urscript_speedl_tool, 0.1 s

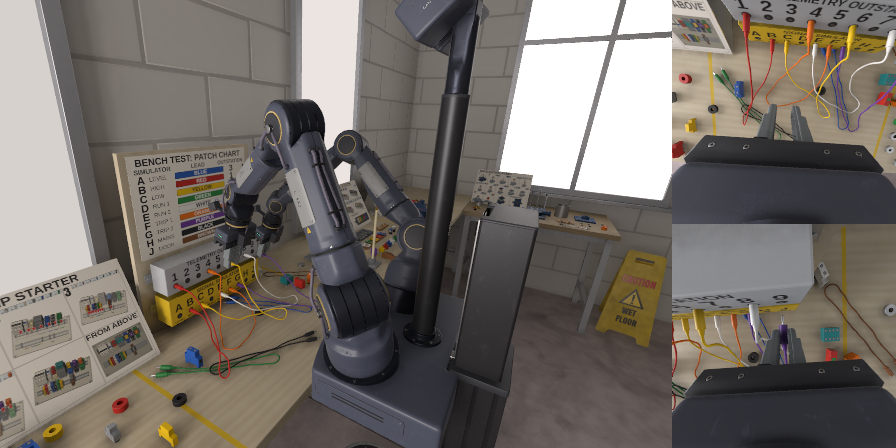R -257 501 1127, -32 93 19, 51 0 86, 11. L -286 416 865, -23 96 14, 51 0 86, 21. Base. Camera 679, 1 32 95, 100 -4 0

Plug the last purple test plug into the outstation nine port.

speedl(in_tool([0.016, 0.001, 0.009, 0.00, 0.00, 0.00]), a=5) # right
rq_move(255) # right
speedl(in_tool([0.000, 0.000, 0.000, 0.00, 0.00, 0.00]), a=5) # left
rq_move(207) # left
set_base([0.000, 0.000, 0.00])
